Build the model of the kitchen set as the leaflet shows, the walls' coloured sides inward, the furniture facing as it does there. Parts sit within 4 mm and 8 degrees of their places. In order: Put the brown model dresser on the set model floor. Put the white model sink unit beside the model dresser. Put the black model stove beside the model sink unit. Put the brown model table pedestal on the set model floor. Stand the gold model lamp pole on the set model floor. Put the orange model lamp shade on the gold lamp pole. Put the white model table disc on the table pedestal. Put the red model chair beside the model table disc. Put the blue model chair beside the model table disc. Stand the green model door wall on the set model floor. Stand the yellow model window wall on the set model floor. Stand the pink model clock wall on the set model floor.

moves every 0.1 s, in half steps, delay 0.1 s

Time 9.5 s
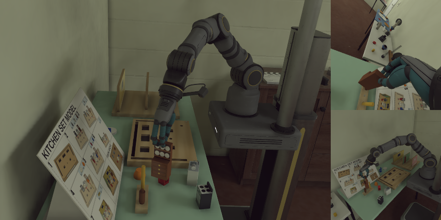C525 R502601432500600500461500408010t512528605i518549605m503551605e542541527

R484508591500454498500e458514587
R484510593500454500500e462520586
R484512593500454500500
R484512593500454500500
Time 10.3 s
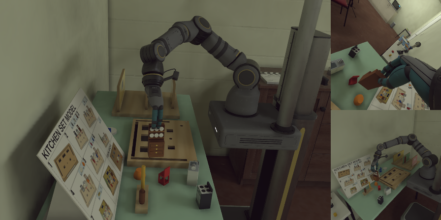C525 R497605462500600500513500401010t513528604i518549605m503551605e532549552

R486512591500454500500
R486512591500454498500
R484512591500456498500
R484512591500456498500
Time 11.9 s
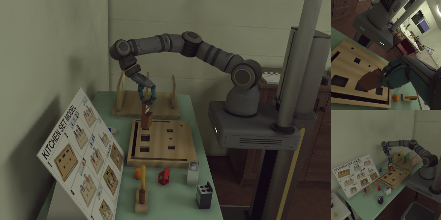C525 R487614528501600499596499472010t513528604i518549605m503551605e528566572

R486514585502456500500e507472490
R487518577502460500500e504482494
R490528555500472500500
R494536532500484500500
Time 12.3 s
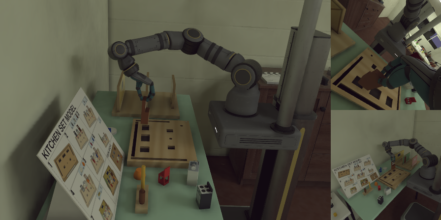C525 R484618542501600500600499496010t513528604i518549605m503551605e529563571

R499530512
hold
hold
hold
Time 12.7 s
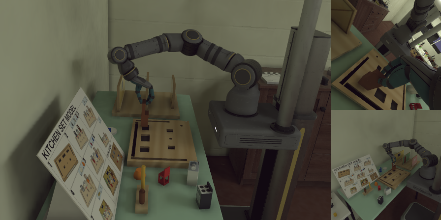C525 R484622543501600500600499498010t513528604i518549605m503551605e528565571

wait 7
R500500500
hold
hold
R500500500500500498500
R500500498498498494500
R500500498499498492500
R498500498499498492500
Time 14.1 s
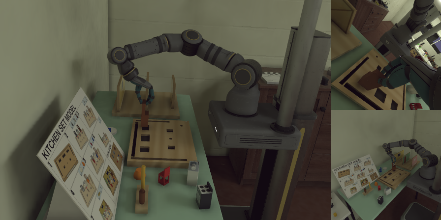C525 R484622543503600500600497499010t513528604i518549605m503551605e528566570

hold
hold
hold
hold
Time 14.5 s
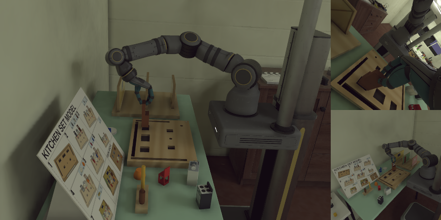C525 R484622543506600499600494499010t513528604i518549605m503551605e527567569

Ri499491496
hold
hold
R502508502
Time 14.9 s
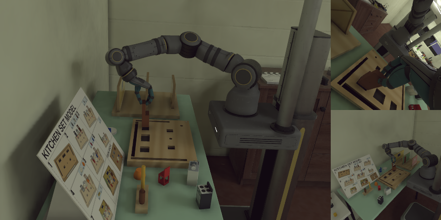C525 R484622543506600499600494499010t513527604i518549605m503551605e527567569

R502518502
R502522502500502500500
R500518500
R500516500
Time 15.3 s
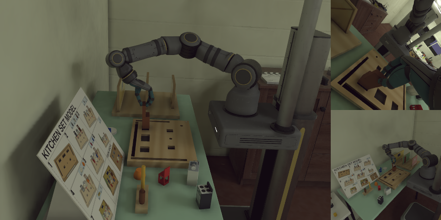C525 R484624543506600499600494499010t513527604i518549605m503551605e527568570

R500514500
hold
hold
hold
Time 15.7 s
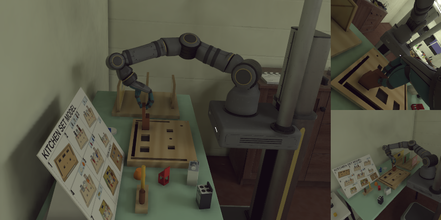C525 R484626543506600499600494499010t513527604i518548605m503550605e526568570

R500494502
R500486502
R502480502498500502500
R502480500498498504500
R502484500496498506500
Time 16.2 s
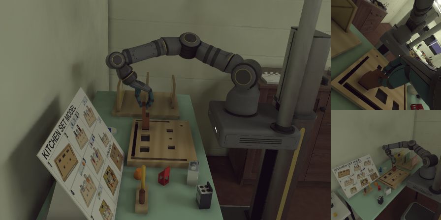C525 R484624543505600499600495498010t513527605i518549605m503551605e527567570

R502488498496498506500
R500492500498500506500
hold
hold
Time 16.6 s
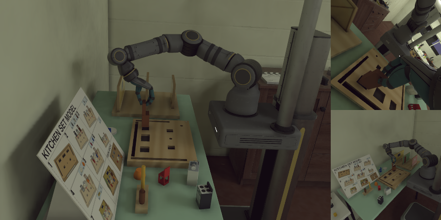C525 R485623543501600497600499500010t513527605i518549605m503551605e528565572

hold
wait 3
R500510502500504498500
R500518502500506496500
R500524502500506496500
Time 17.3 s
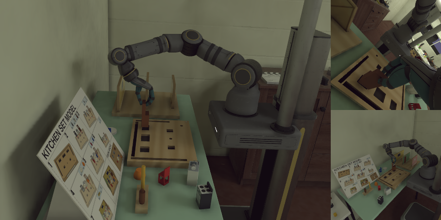C525 R484624543502600497600498498010t513527605i518549605m503551605e528566572

R500520500
R500518500
R500514500
R500510502
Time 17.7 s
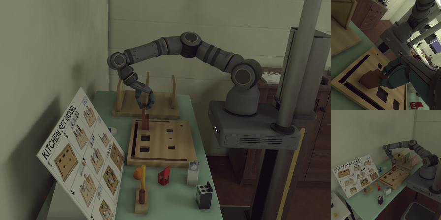C525 R484628543503600497600497496010t513527605i518549605m503551605e527568572

hold
hold
hold
Rt501506499i499496499m500498499
R502500500t500501500i500499500m500499500
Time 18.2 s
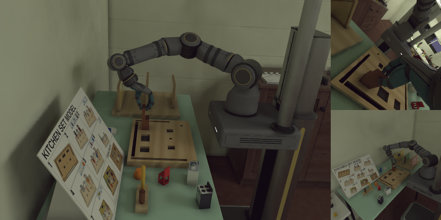C525 R484628543503600497600497496010t513527605i518549605m503551605e527568572

Rt500499500i500501500m500501500
Rt500499500i500502500m500502500
Rt500498500i500502500m500503500
Rt500497500i500503500m500503500
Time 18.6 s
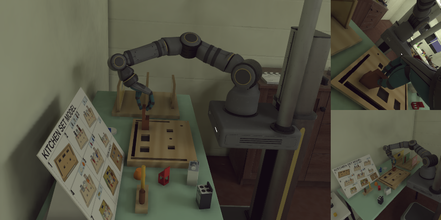C525 R485628543503600497600497496014t512525605i518551605m503552605e528568572

Rt500495500i500505500m500505500
Ri500505500
Rt501498499i500504500
hold
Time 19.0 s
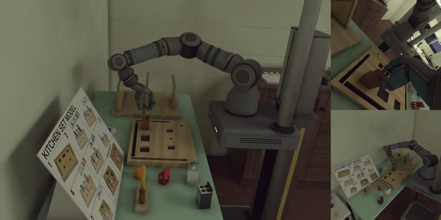C525 R485628543503600497600497496023t512521605i518556605m503557605e527568572

hold
Ri500501500
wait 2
R500476500
R500456500
R500442500
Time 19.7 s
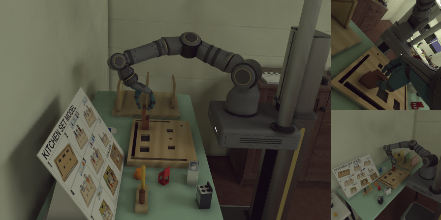C525 R485625543503600497600497496024t513521604i518557605m503557605e528566572

R500450502
R500466502
hold
hold
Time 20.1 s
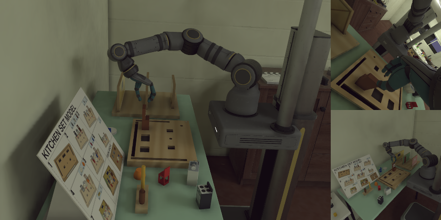C525 R485618543503600497600497496024t513521604i518557605m503557605e529563571

hold
R500500500 B500501500
B500507500
B500518500
B499533500
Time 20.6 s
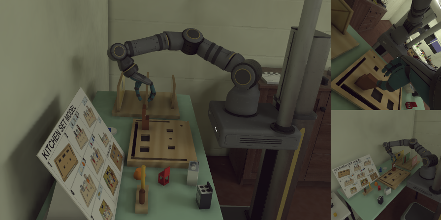C525 R485618542503600497600497496024t513521604i518557605m503557605e529564570

B499545501
B499555501
B499562501
B499566501
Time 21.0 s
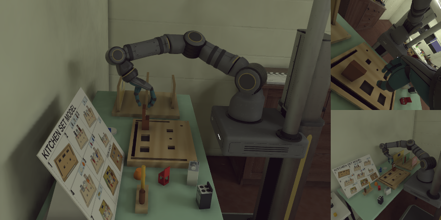C525 R485618522503600497600497497024t513521604i518557605m503557605e530564547

B499567501
B499564500
B499558500
B499550501
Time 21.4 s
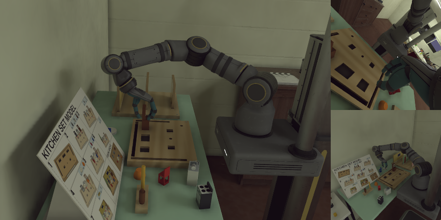C525 R487618495503600497600497497024t513521604i518557605m503557605e531564520

B500539501
B500526500
B500511500
hold
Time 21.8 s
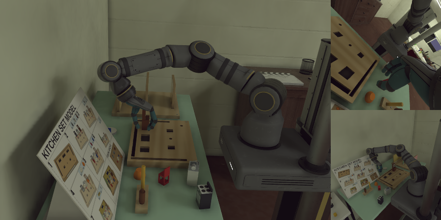C525 R487618480503600498600497497024t513521604i518557605m503557605e531564508

hold
hold
hold
hold
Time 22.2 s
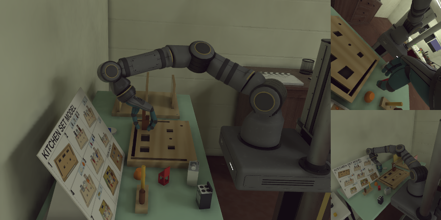C525 R487618480503600497600497497024t513521604i518557605m503557605e531564509

hold
R521504491500502500500t500494500i500506500m500506500
R545510481500504500500t500488500i500512500m500512500
R576516469502506502500
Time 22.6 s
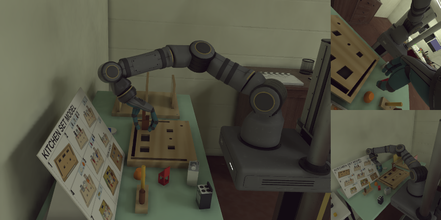C525 R490619479503600497600497496033t513517604i518563605m503562605e533562510

R595520462502508502500
R607524457502510502500
R611524455502512500500
R613524453502512500500
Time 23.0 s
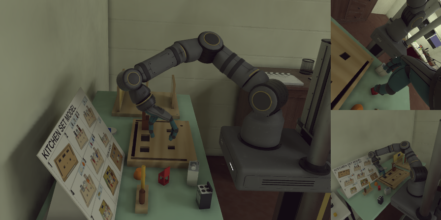C525 R508623472501600499600499490047t513509604i518569605m503569605e540555517

R611526453500510500500e537474522
R603532457500508502500e527482518
R589536464500508502500
R560542476
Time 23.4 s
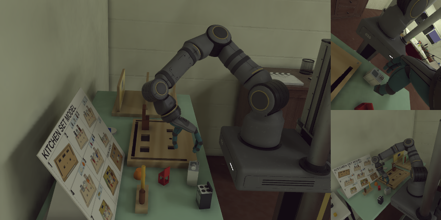C525 R526629464500600500599500485048t513509604i518569605m503569605e546551520

R531542488
R510530497
hold
hold
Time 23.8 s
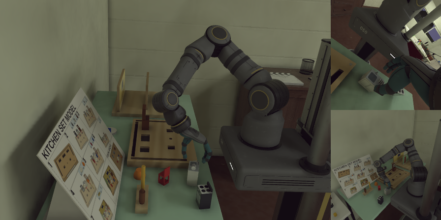C525 R530634462500600500599500484048t513509604i518569605m503569605e545552520

hold
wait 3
R500520502
R500542502
R500554502
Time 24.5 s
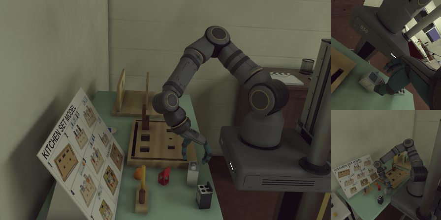C525 R530636462500600500599500484048t513509604i518569605m503569605e544552520

R500550502500502500500
R502532502
hold
hold
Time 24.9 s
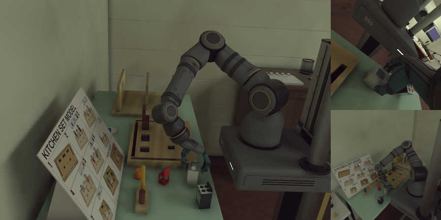C525 R530644463500600500599500483048t513509604i518569605m503569605e541556519

Rt500504500i500497500m500497500
Rt500510500i500491500m500492500
Ri500491500m500491500
Rt500505500i499497500m500499500
Rt500499500i500499500m500499500
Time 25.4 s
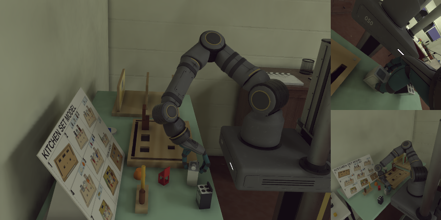C525 R530644463500600500599500483034t513516604i518563605m503563605e541556519

Rt500498500m500495500
Rt500504500i500496500m500497500
Rt501512498i500492499m500496499
Rt501517497i499490498m500496499
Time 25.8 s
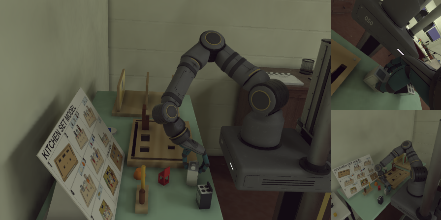C525 R530644463500600500599500483032t513516604i518561605m503560605e541556519

Rt501515497m500495498
Rt501515496i499489497m500493498
hold
hold
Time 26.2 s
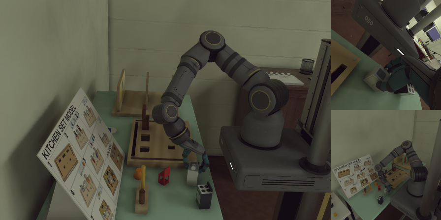C525 R530644463500600500599500483029t513518604i517560605m503560605e541556519

R498474504t501516497
R494450506500504500500
R489444513500516500500
R485458521500532498500
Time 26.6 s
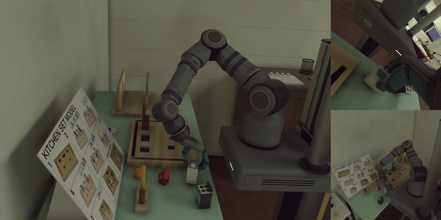C525 R530639463500600500598500481029t513518604i517559605m503559605e544553520

R480476529500542498500
R476486532500548500500
R476492532500548500500
R476494534500548500500
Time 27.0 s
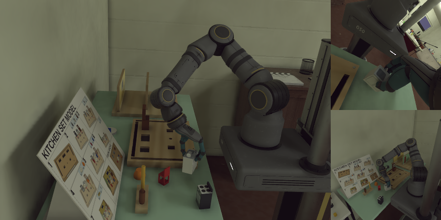C525 R526635468500600500590500457029t513518605i517559605m503559605e551550525

R476496532500546500500
R474496534500546500500
R474496532500548500500
R476494534500548500500t500516496i500490498m501495499
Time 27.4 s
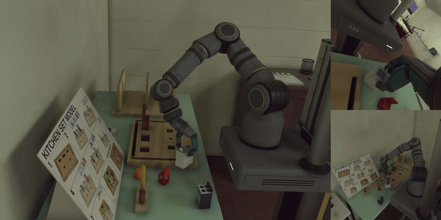C525 R522634474500600500575500433029t513518605i517559605m503559605e557549529

R476494532500548500500
R476494532500546500500
R476496532500546500500
R476496532500546500500
